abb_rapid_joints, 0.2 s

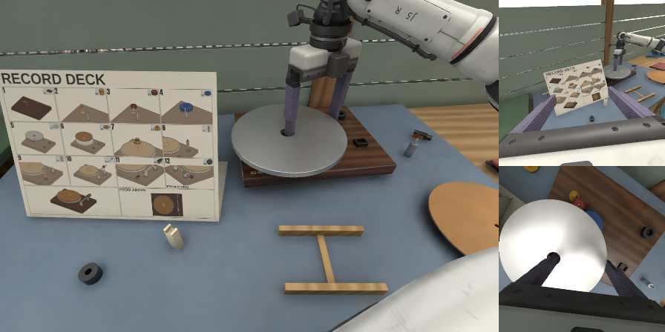R joints 98 58 -79 89 -87 108 31, 482 -365 139, -1 -3 -100, 2 -100 3, 113. L joints 27 56 49 132 -65 98 9, 329 279 348, 65 -67 -35, -71 -70 3, 128. Torso joints 277. Base. Head -26 44. Camera 145 -37 430, 65 -32 -69, -44 -90 0
T_ROB_R: MoveAbsJ [97.5,57.7,-79.3,89.0,-87.4,108.4,30.7], vmax, fine, tool0;
T_ROB_R: g_MoveTo 113.3;
T_ROB_L: MoveAbsJ [26.7,56.0,49.1,131.7,-64.9,98.0,8.8], vmax, fine, tool0;
T_ROB_L: g_MoveTo 128.0;
Set_torso [277.1];
Set_base [0.0,0.0,0.0];
Set_head [-26.4,43.6];

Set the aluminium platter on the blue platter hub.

T_ROB_R: MoveAbsJ [98.2,56.4,-78.9,81.4,-88.2,108.6,31.1], vmax, fine, tool0;
T_ROB_R: g_MoveTo 103.3;
T_ROB_L: MoveAbsJ [26.6,55.7,49.5,131.7,-64.7,98.3,8.8], vmax, fine, tool0;
